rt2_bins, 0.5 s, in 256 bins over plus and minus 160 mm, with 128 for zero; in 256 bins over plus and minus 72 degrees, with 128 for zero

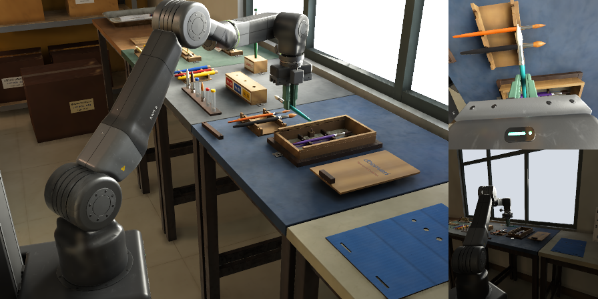R 636 358 87, 1 0 -100, 99 15 1, 9. Base. Camera 158 -925 617, 19 88 -44, 97 -22 -2

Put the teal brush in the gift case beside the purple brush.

0 158 81 128 129 129 51 255 128 128 128
